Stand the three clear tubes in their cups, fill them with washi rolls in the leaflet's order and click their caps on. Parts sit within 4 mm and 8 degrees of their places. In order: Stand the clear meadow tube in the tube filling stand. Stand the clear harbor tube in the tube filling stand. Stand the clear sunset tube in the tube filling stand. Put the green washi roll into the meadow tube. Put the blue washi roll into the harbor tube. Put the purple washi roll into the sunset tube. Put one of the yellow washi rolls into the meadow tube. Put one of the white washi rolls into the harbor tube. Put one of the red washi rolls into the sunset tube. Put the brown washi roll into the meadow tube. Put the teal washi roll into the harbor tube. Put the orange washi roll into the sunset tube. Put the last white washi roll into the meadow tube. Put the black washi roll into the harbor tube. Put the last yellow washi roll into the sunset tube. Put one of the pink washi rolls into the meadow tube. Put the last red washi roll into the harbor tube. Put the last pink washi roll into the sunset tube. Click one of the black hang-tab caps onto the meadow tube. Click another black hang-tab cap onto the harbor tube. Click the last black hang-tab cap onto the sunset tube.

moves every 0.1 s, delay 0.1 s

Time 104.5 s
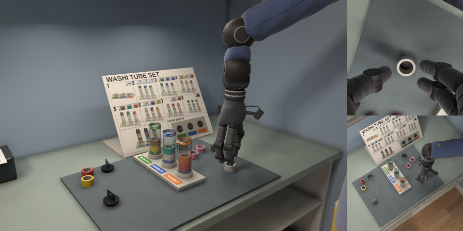C517 R548594461500600500447500415041t500468676i515531678m485531678e639450451

hold
hold
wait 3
R499497499
hold
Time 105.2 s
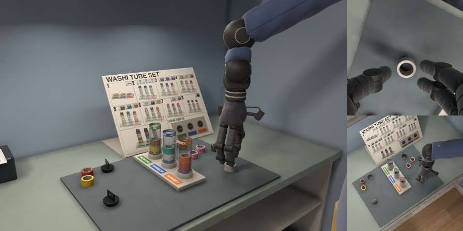C517 R548594461500600500447500416041t500468676i515531678m485531678e639450451

R500498499
hold
R500499499t500501500i500499500m500498500
R500504499t500504500i500496500m500495500
R500510498
R499512498t500504500i500496500m500495500
